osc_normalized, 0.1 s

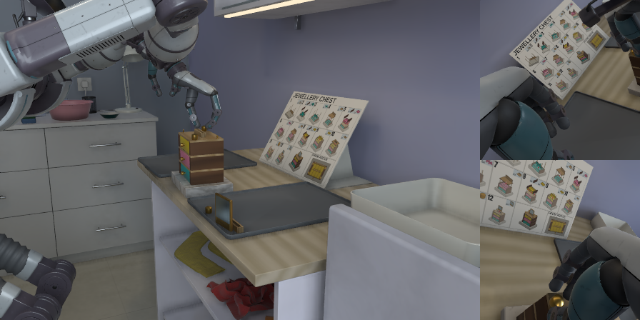R 619 153 188, 1 -6 -100, 93 -36 4, 19, tips 21 38 153, 34 78 154, 8 78 154. L 500 412 270, 5 -1 -100, -97 23 -6, 28, tips 22 -34 153, 34 -83 155, 9 -82 154. Base. Camera 529 -1208 388, 15 96 -23, 99 -15 0

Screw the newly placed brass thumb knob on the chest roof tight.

[0.001, -0.007, 0.000, -0.001, -0.002, 0.327, 0.65, 0.000, 0.000, 0.000, -0.006, 0.004, 0.000, 0.000, 0.000, 0.000, 0.000, 0.000, 0.000, 0.000, 0.000, 0.000, 0.52, 0.000, 0.000, 0.000, 0.000, 0.000, 0.000, 0.000, 0.000, 0.000, 0.000, 0.000, 0.000]
